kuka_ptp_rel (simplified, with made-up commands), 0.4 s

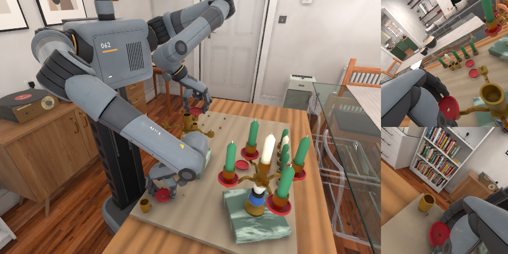R joints 85 36 -118 63 -58 87 8, 491 -166 32, 0 -1 -100, -91 -41 0, 43, tips 16 13 123, 26 74 124, 6 72 124, -13 40 62. L joints 102 55 -95 125 -107 95 -45, 415 97 209, 1 0 -100, -71 -70 0, 44, tips 16 -12 124, 26 -73 125, 6 -73 124, -14 -43 56. Torso joints 742. Base. Camera 869 -441 567, -57 63 -53, 75 67 -1

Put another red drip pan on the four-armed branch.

R: GRIP(27.8)
R: SET_thumb({thumb_x -0.8, thumb_y -10.1, thumb_z 3.4})
R: SET_index({index_x -0.1, index_y 4.7, index_z 2.0})
R: SET_middle({middle_x 0.0, middle_y 5.1, middle_z 2.2})
R: SET_ring({ring_x -0.1, ring_y 0.0, ring_z -2.7})
L: PTP_REL {A1 -0.18, A2 -0.48, A3 -0.09, A4 -0.24, A5 -0.17, A6 -0.02, A7 0.27}
L: GRIP(29.5)
